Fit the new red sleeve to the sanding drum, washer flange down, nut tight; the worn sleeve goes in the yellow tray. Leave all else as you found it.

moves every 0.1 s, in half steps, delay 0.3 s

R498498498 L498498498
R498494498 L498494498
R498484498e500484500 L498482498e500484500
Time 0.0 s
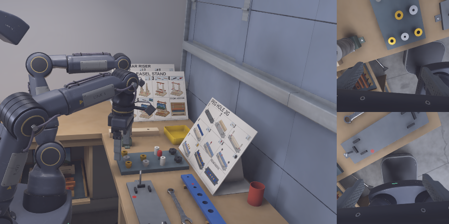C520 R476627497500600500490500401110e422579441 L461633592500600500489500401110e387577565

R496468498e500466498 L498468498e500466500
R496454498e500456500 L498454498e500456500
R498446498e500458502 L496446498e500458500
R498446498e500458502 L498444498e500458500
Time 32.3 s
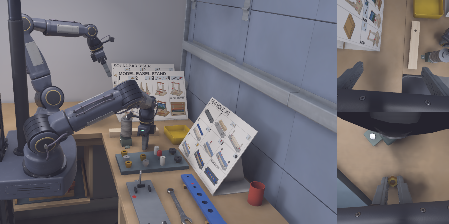C520 R488686624500600500526500597016e473596553 L433610682540591512528500404110e344551631

hold
R498490498500500500516
R498474498
R500452498
R500428498
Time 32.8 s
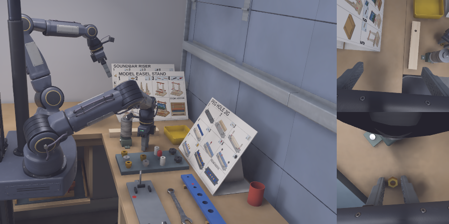C520 R488686624500600500526500597037e473596554 L433610682540591512528500404110e344551631

R498408496
R498396496
R498392498
R498394498
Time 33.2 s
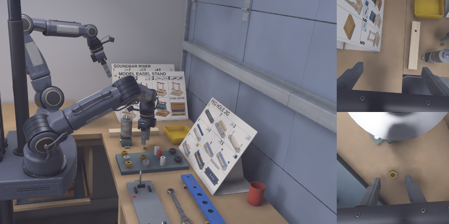C520 R488674624500600500526500597046e472592552 L433610682540591512528500404110e344551631

R488400502e480472497
R466418511
R441444520
R411472531
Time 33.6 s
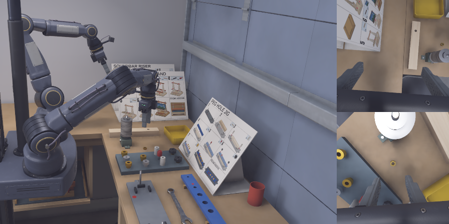C520 R488652624500600500526500597046e467582549 L433610682540591512528500404110e344551631

R401498536
R413514531
R443528520
R472540507
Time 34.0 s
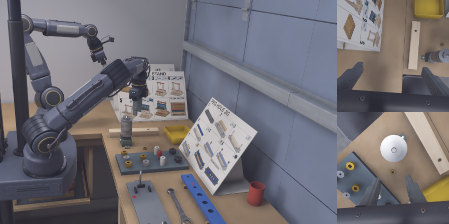C520 R474642630500600500526500597046e462577552 L433610682540591512528500404110e344551631

R492540500
R500530498
R498516498
hold
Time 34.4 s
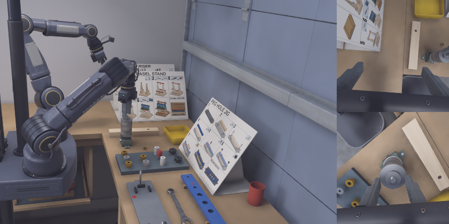C520 R464649634500600500526500597046e459577556 L433610682540591512528500404110e345551632

R498500496
R500498496500500500460
R500498498500500500460
R498498498500500500460
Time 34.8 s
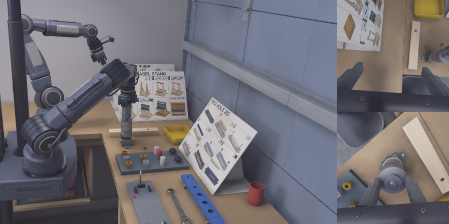C520 R464652634500600500526500597046e460578557 L433610682540591512528500404110e344551631

hold
R498498498500500500460
hold
hold
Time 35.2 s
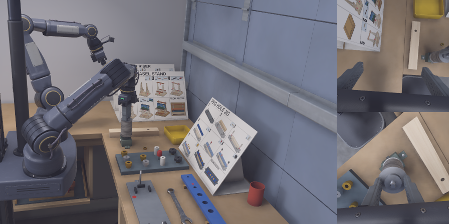C520 R464652634500600500526500597033e460578557 L433610682540591512528500404110e344551631

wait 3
R500482496
R500466496 L500498494500500500468
R498452496 L505508484
R502450490 L513520470502498498500
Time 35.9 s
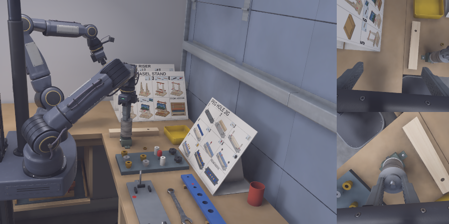C520 R464652634500600500526500597031e460578557 L433610682540591512528500404110e344551631

R513458468 L526538449502496498500
R524470439e510482444 L536552431502494496500
R535486413e515482419 L543562418502494496500
R544494394 L547568412502494496500
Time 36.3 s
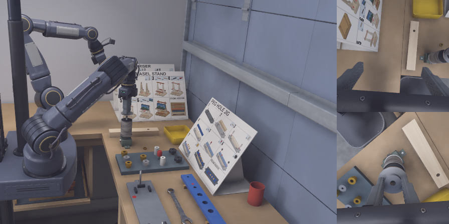C520 R464643633500600500526500597031e458575556 L436613678541590513529500404104e344551631

R546498390500500500500 L549568412500494496500
R546496388 L549570410500494494500
R538498403 L545566414502496494500
R533498415 L541564418502496496500
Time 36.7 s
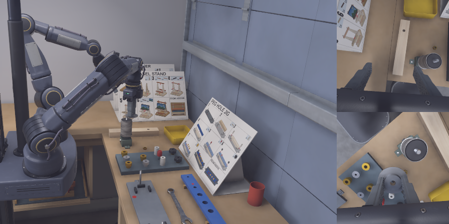C520 R472640614500600500526500597031e460571540 L446627661542589516534501406078e347550633

R524498437 L541560424500494496500
R516498457 L539556429500494496500
R509498476 L534544441500496496500
R504498490 L523528459500498496500
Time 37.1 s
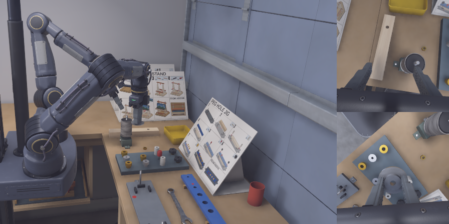C520 R481640594500600500526500597031e458567522 L455642644544588519537501407078e361549643

L509514480500498496500
hold
hold
hold
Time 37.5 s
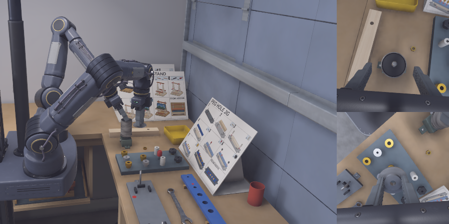C520 R483640590500600500526500597031e457566517 L462650633546587520540500408078e383554660

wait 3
L498498500
R498498500
hold
hold
L504514502500500500497
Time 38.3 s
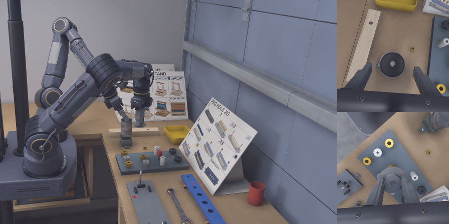C520 R483640590500600500526500597031e457566518 L462650633546586520540500408078e384555660

L512530506
L516544507
L518548509
L516542507500500500497
L512532506500500500497
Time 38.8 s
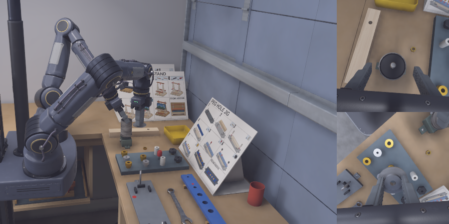C520 R483640590500600500526500597031e457566518 L463654634546587520540500408078e388556662

L506518502
L500506500500500500497
hold
L498498500500500500497
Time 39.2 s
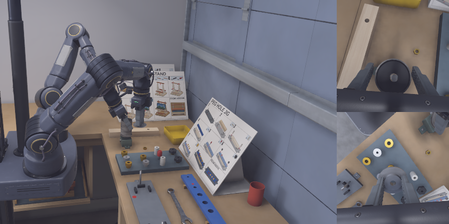C520 R483640590500600500526500597031e457566518 L467663635546587520540500408072e398561666

hold
L498498498500500500497
L498498498
L498498498500500498497
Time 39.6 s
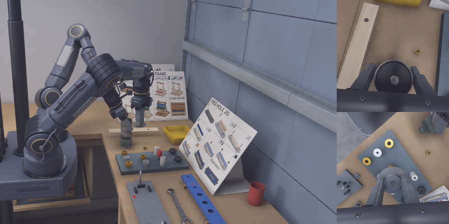C520 R483640590500600500526500597031e457566518 L467664636546587520540500408066e399562667

hold
L498498500500500500497
hold
L498498498502500500497
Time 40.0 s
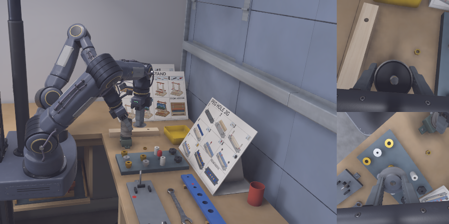C520 R483640590500600500526500597031e457566518 L467664636546587520540500408060e399562666

hold
L498500498500500500497
hold
hold
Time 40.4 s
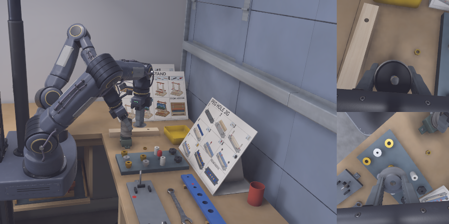C520 R483640590500600500526500597031e457566518 L467663636546587520540500408054e399562666

hold
R506496488502518500500 L498484500
R517492475504540502500 L498464500
R525486465504556504500 L498444498500500500497
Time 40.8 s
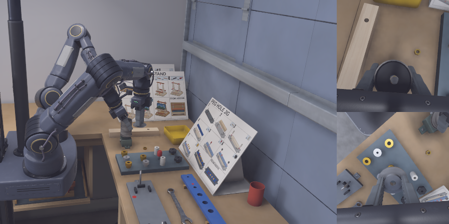C520 R483640590500600500526500597031e457566518 L467663636546587520540500408054e399562666

R527486463504562504500 L500432498
R531486461504566502500 L500426500
R533486461504568502500 L500426500
R533484461504568502500e485494477 L502428500500500500497
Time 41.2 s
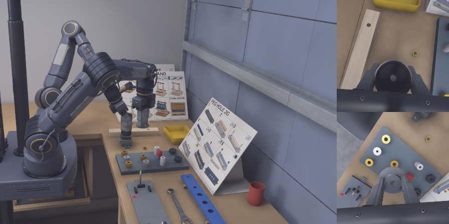C520 R487638585498600503554499584031e455565515 L467655635546587520540500408053e393558664

R531486461506568502500 L510436504
R533486459506568502500 L539462517500498500500e519508515
R535486459506568502500 L569492532500496500500e563528540
R535486461504566500500 L592516543500494500500e590540547
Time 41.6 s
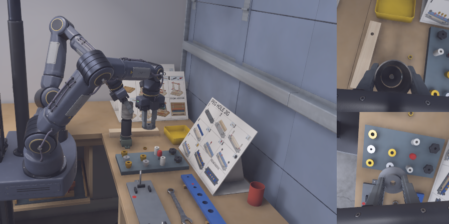C520 R494636577499600507588498548031e451563510 L468640636546587520540500408053e381554659

R533486461504566500500 L598524544502494498500e594546541
R531484461506568500500 L600526544502494498500
R533486459506568500500 L602530544502494498500
R533484459504568500500 L604530546500494498500
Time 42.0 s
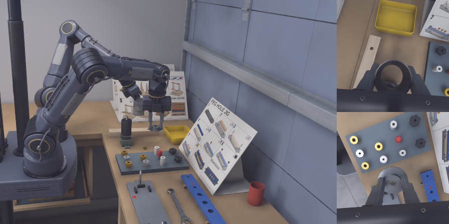C520 R502633569503599510600497500031e447561507 L484639643544587521543500410053e391558664

R533484459504566500500 L600528544500494498500
R533484459504566498500 L600526544502494498500e580564507
R533486459506566498500 L600526544502494498500
R527488465504556498500 L600532544
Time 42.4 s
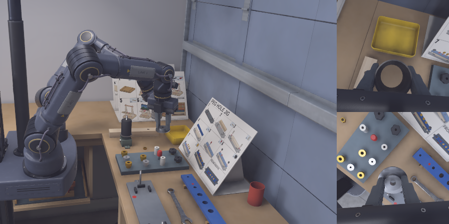C520 R509630560508599511587499451031e444559505 L505646653543587523547500412053e410569670

R519490475502540498500 L592534541502496498500
R509492486502524498500 L569544532502496498500
L545550518
L520544509
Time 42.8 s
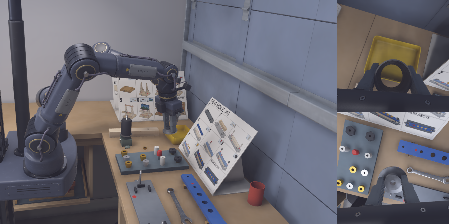C520 R516628552514599510558500419031e442558505 L527652662542587525550500413053e426582670

L508532502500500498500
L500516500
hold
hold
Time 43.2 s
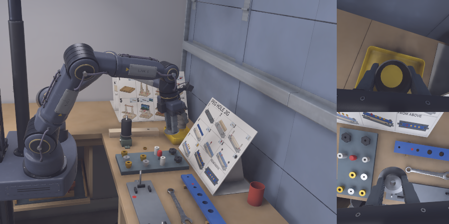C520 R517627551515598509552500415031e441558505 L535662666542587526551500414053e436592668

hold
L496510500e504512506
L496526502
L496542502
L496544502
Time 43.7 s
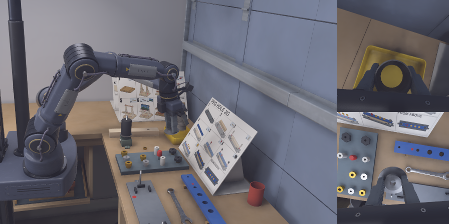C520 R517627551515598509552500415031e441558505 L535664666543587526551500414053e436593668

L496538500
L496528500
L496518500
L496512500
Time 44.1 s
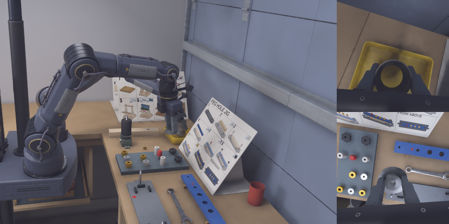C520 R517628551515598509552500415031e441557505 L535673666543587526551500414053e437597669

L498506500
hold
hold
R496516500498498502500 L498500498500500500517
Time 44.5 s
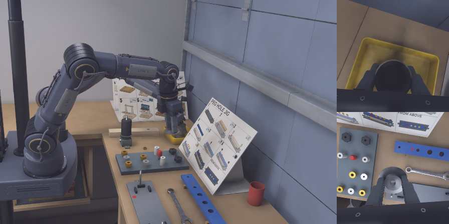C520 R517628551515598509552500415031e441557505 L535677666543587526551500414053e438598669

R496538502496494506500 L498496498
R494568506494490508500 L496482498
R492590508492488510500 L496462498
R490608508490484512500 L492438496e486476501
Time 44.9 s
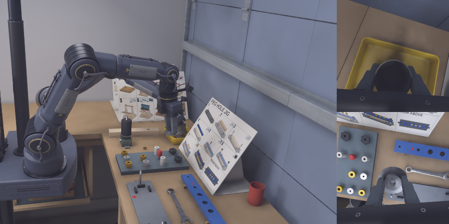C520 R516630551514599509553500415031e442558505 L535677666543587526551500414053e438598669

R490618508490484512500 L488420494500500500540e480468501
R490620506492486510500 L470416487500506500500e464456509
R492614504494490508500 L449418482500516500500
R496606502 L425422477500524500500
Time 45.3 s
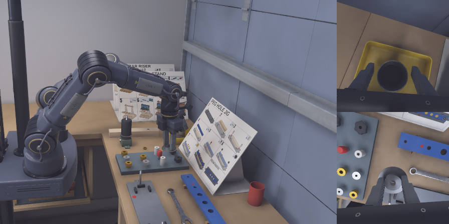C520 R515650553505600504562500421031e450563508 L534667666543587526551500414077e436595669

R496594500e542544510 L413426471500530500500
R498568500e530534505 L407428469500532500500
R498546498e522526505 L403426468500532500500
R498528500 L403428468498532502500
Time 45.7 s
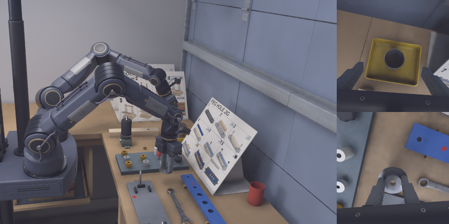C520 R514675554499600500566500425031e462572512 L522651662546586520540500408110e424583673

R498518500 L405432469498532502500
L411434471500530500500e406460493
R498500498 L423442473500526500500
L443458480500520502500
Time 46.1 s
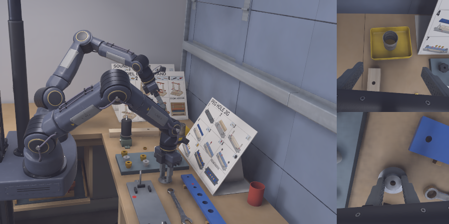C520 R514684554500600500566500425031e467577513 L502635655549587509517500402110e403570675

L466474487500512502500
L482486495
L492496498498502500500
hold
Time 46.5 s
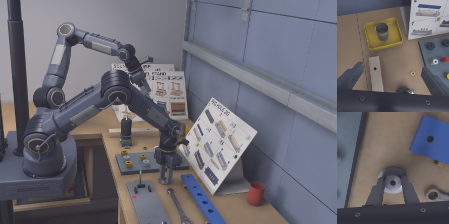C520 R514685554500600500566500425031e467578513 L488625650550586501501501400110e385562672

hold
R500500500500498500515
hold
hold
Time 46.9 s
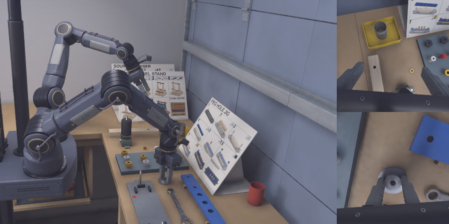C520 R514685554500600500566500425031e467578513 L487624650550587499499500400110e383561671

hold
hold
hold
R498496498500500500530
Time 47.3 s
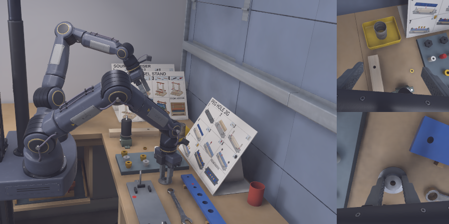C520 R514685554500600500566500425039e467578513 L487624650550587499499500400110e383561671

R498484498 L498498498
R498466498
R498444500
R502428496500500498500
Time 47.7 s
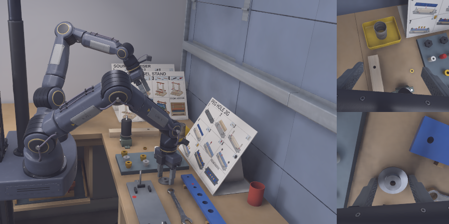C520 R514685554499600500567500425067e467578513 L487624650550587499499500400110e383561671

R523424479506504492500
R545434458511506486500
R564452438515506481500
R577466425517508479500
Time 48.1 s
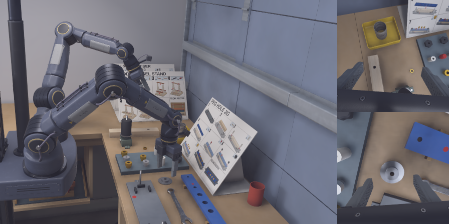C520 R515672553501600501566500425076e463573512 L487624650550587499499500400110e383561671

R581474423519508477500
R581474423519508475500
R581472423519508473500
R581470421517508473500
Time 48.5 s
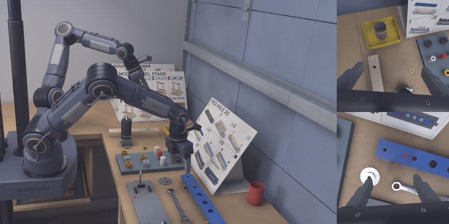C520 R530663540515598512562500422076e458571503 L487624650550587499499500400110e383561671

R581472421517508475500
R579472423517510475500
R573472429515508475500e508542456
R562476442513506478500
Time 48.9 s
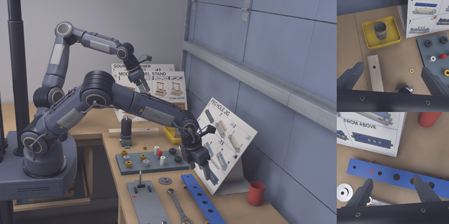C520 R547657523533591523558500418076e457574492 L487624650550587499499500400110e383561671

R542482456509506486500
R527488473506504490500
R512492490
hold
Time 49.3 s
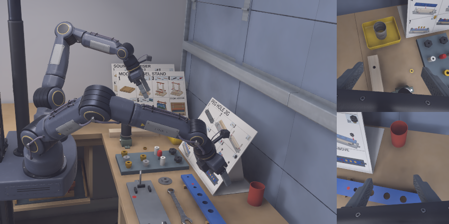C520 R563652509549582530553500415076e458583483 L487624650550587499499500400110e383561671

hold
hold
R498498500
hold
hold
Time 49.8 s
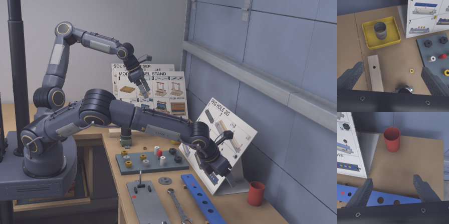C520 R565651507551580531552500415076e459585482 L487624650550587499499500400110e383561671

R496498498 B500500501
R496498496500502500500 B499499503
R496498494 B499498504
R494498490500502500500 B498498505
R494498488500502500500 B498497507
R494498488500504500500 B498496508
